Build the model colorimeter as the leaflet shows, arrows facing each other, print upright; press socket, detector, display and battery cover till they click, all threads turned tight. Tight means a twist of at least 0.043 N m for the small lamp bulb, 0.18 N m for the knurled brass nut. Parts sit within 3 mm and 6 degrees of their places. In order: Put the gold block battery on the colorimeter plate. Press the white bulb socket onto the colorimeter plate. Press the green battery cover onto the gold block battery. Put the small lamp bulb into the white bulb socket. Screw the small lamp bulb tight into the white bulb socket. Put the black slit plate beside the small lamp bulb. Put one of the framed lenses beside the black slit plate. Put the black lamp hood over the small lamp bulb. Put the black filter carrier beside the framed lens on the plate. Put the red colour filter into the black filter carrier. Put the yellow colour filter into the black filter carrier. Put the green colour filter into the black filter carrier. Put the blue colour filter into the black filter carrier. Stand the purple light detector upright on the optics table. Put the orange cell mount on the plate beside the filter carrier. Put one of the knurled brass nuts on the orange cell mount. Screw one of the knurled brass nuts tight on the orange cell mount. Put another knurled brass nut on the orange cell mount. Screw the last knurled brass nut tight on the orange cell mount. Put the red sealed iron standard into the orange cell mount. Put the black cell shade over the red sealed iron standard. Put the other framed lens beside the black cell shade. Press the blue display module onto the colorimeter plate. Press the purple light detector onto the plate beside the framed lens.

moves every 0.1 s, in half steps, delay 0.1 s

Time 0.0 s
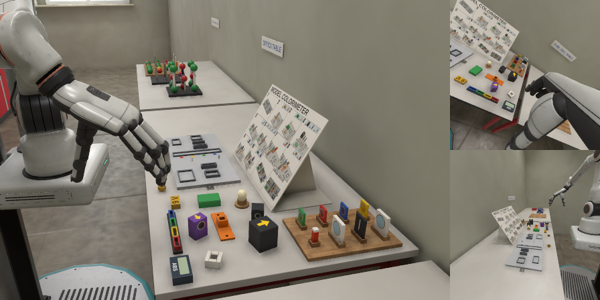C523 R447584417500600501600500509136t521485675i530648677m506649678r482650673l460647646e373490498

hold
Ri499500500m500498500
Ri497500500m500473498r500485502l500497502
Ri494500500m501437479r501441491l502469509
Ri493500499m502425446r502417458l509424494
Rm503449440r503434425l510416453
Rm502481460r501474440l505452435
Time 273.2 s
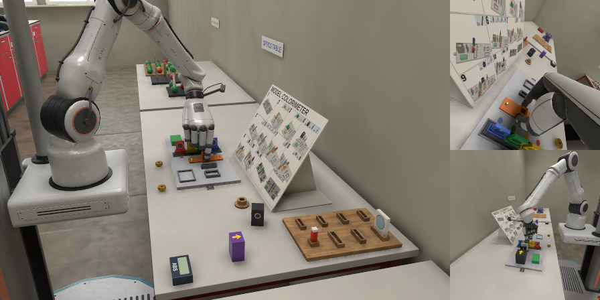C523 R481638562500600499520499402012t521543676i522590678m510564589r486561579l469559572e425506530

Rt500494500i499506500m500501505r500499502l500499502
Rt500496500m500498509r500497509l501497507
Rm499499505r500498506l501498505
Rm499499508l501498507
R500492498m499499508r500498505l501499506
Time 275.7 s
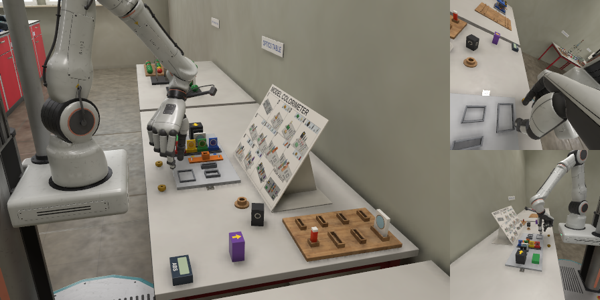C523 R456629523501600500463500407023t521535676i522597677m509562606r486557593l469556584e411493504

R454522426500530502500
R466526448500522502500
R480524470498514500500
R492514486
R498504496
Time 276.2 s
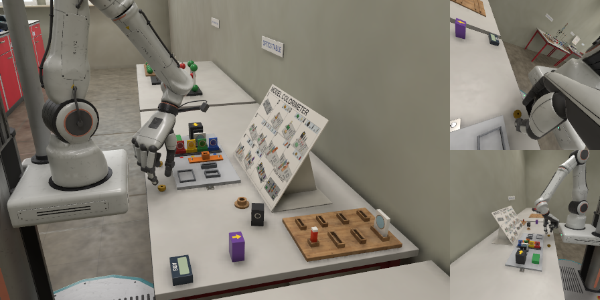C523 R448635511501600500447500415023t521536676i522597677m509562606r486557593l469556584e410492500

R500500498500500502500
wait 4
R500500500
hold
hold
hold
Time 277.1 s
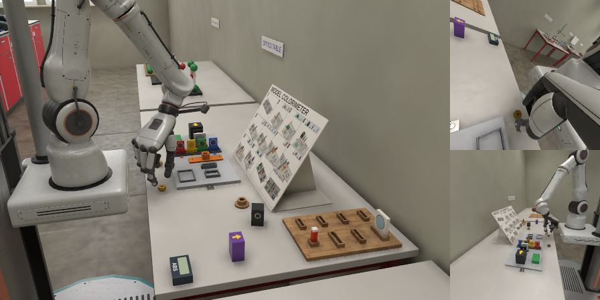C523 R449635511500600500447500415023t521535676i522597677m509562606r486557593l469556584e411492500

R500502500i500501500
R500506500t501504500i500498500m500500499r500500499l501500499
R500508498t501502500i500500501m500499500r499500500l501500500
R498510498
R498510498500502500500t500504499i500496499m500500498r500500499l500500499
R498510498t499500500i500498499m500501500r500500501l500500501
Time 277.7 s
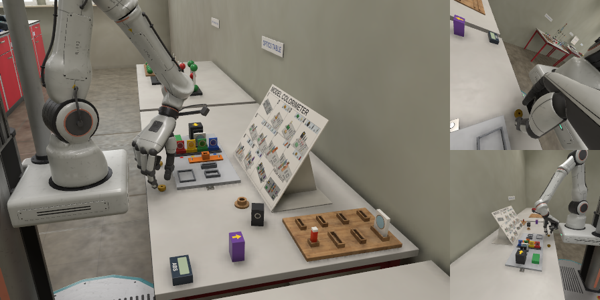C523 R448638511500600500446500416019t522539676i522596678m509561605r486557593l470556584e413493502

R500510498t500503500i500495499m500500499r500500499l500500499
R500510498t500506499i500493499m500500496r500500496l501500496
R500510500t501507499i501492499l501501496
R500510500t500496501i499503501m500500503r500500502l500500502
R500510498m500500503r500500503l500500503
